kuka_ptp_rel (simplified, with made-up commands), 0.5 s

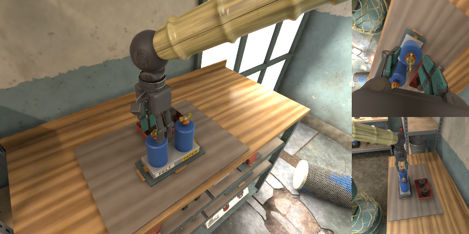R joints 150 -2 44 96 -20 -61 113, 643 180 197, 0 0 -100, 89 45 0, 56. Torso joints 470. Camera 247 272 593, 71 -27 -65, -35 -94 1

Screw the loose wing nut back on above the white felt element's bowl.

PTP_REL {A1 -9.67, A2 7.74, A3 12.88, A4 -0.11, A5 -16.66, A6 -7.00, A7 -49.17}
